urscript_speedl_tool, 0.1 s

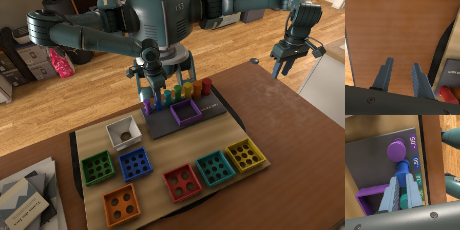R -93 571 573, 1 100 -1, -41 1 91, 14. L 375 486 582, 1 100 -1, -95 1 -30, 33. Base. Camera 683, -4 77 63, 100 5 0

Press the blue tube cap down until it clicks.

speedl(in_tool([-0.004, -0.001, -0.074, 0.00, 0.00, 0.00]), a=5) # right
rq_move(223) # right
speedl(in_tool([0.000, 0.000, 0.000, 0.00, 0.00, 0.00]), a=5) # left
rq_move(179) # left
set_base([0.000, 0.000, 0.00])
